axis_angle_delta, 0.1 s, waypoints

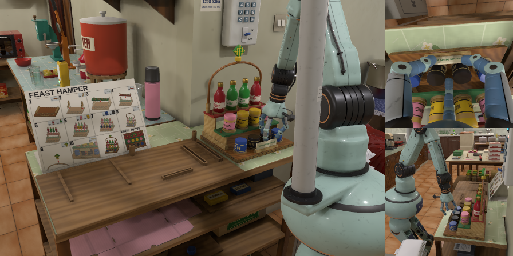R 333 -143 90, 8 2 -100, 58 81 7, 52, tips 0 -34 147, 30 17 147, -30 17 146. Base. Camera -483 810 634, 75 -53 -40, -56 -82 3

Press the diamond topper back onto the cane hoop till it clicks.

position: -4.2 1.8 6.7; rotation: -0.98 0.19 -0.09 0.4; gripper: 5.2; thumb: 0.0 0.0 0.0; index: 0.0 0.0 0.0; middle: 0.0 0.0 0.0
base: 0.0 -0.1 0.0
